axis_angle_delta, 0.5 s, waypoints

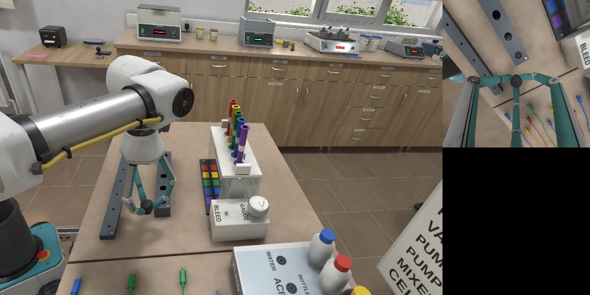R 359 -439 74, 0 2 -100, 4 -100 -2, 21, tips 0 -17 198, 14 8 199, -16 9 199. Base. Camera 213 -851 526, 54 64 -55, 80 -59 10

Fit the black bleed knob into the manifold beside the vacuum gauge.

position: 11.9 -9.0 4.1; rotation: -0.03 0.01 1.00 28.0; gripper: 0.7; thumb: 0.0 1.5 -0.5; index: -2.3 -1.3 -0.9; middle: 2.2 -1.3 -0.9
base: 0.0 0.0 0.0
